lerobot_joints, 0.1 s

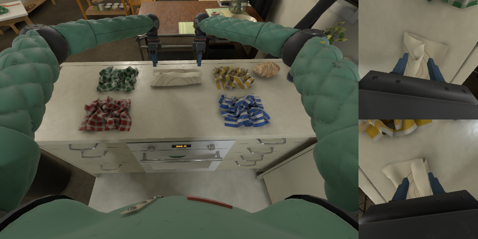R joints 84 21 -95 61 -83 93 -51, 943 -123 1034, -26 -1 -97, -97 0 26, 50. L joints 85 23 -99 61 100 -91 -53, 942 147 1032, -26 0 -96, 96 0 -26, 50. Torso joints 831. Base. Head 0 55. Camera 135 0 1581, 57 0 -82, 0 -100 0
{"right_j1.pos": 83.6, "right_j2.pos": 21.5, "right_j3.pos": -94.6, "right_j4.pos": 60.5, "right_j5.pos": -82.9, "right_j6.pos": 92.7, "right_j7.pos": -51.3, "right_grip.pos": 46, "left_j1.pos": 85.4, "left_j2.pos": 23.2, "left_j3.pos": -98.7, "left_j4.pos": 61.4, "left_j5.pos": 100.5, "left_j6.pos": -90.5, "left_j7.pos": -52.7, "left_grip.pos": 45, "t1.pos": 830.8, "forward.pos": 0.0, "left.pos": 0.0, "turn_left.pos": 0.0, "pan.pos": -0.1, "tilt.pos": 54.9}

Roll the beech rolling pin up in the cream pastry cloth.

{"right_j1.pos": 83.7, "right_j2.pos": 23.3, "right_j3.pos": -94.7, "right_j4.pos": 65.1, "right_j5.pos": -84.8, "right_j6.pos": 89.4, "right_j7.pos": -49.3, "right_grip.pos": 49, "left_j1.pos": 86.3, "left_j2.pos": 25.2, "left_j3.pos": -99.6, "left_j4.pos": 66.5, "left_j5.pos": 98.7, "left_j6.pos": -86.5, "left_j7.pos": -49.2, "left_grip.pos": 48, "t1.pos": 827.3, "forward.pos": 0.0, "left.pos": 0.0, "turn_left.pos": 0.0, "pan.pos": -0.1, "tilt.pos": 54.9}
